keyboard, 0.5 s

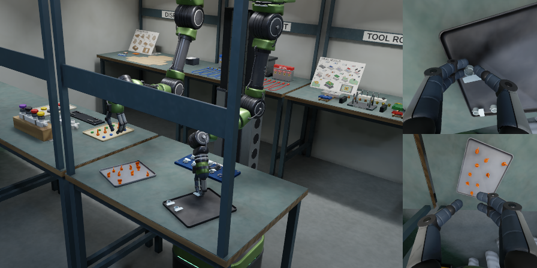R -375 678 1718, 0 100 0, 85 0 -52, 26, tips 0 -22 145, 12 21 147, -12 21 147. L 36 878 1509, 1 100 5, 26 5 -96, 11, tips 0 15 145, 12 -11 146, -12 -16 147. Base. Camera 1727, 2 37 93, 100 -4 0

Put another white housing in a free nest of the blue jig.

L> d17 r32 w56 i1 q42 j4 x11
